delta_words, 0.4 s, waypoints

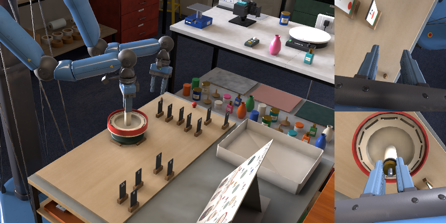R -114 909 1434, 1 100 0, -29 0 96, 23. L 8 963 1680, -12 94 -32, -93 0 37, 41. Base. Camera 1066, 3 54 84, 100 -6 0

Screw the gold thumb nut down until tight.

R left 1 away 1 cw 16 close 23 L right 0 B500500500
